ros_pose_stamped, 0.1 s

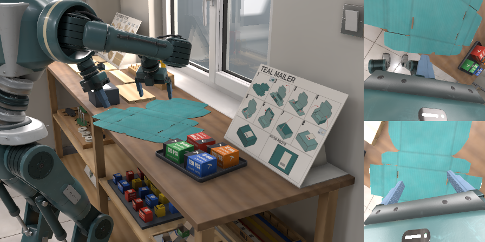R 528 -124 114, 36 13 -93, 34 -94 0, 110. L 360 -16 99, 17 -38 -91, -1 -92 38, 0. Base. Camera -821 -1225 669, 76 55 -36, 58 -81 -1
right_pose: {position: {x: 0.5283, y: -0.1240, z: 0.1139}, orientation: {x: -0.967, y: -0.169, z: -0.190, w: 0.034}}
right_gripper: {position: 0.1100}
left_pose: {position: {x: 0.3601, y: -0.0163, z: 0.0991}, orientation: {x: 0.977, y: 0.011, z: 0.084, w: 0.196}}
left_gripper: {position: 0.0000}
base: {forward: 0.0000, left: 0.0000, turn_left: 0.000}

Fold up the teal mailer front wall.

right_pose: {position: {x: 0.5076, y: -0.1386, z: 0.1067}, orientation: {x: -0.988, y: -0.095, z: -0.125, w: 0.016}}
left_pose: {position: {x: 0.3601, y: -0.0165, z: 0.0985}, orientation: {x: 0.977, y: 0.011, z: 0.084, w: 0.196}}
left_gripper: {position: 0.0005}
base: {forward: -0.0001, left: 0.0003, turn_left: 0.000}
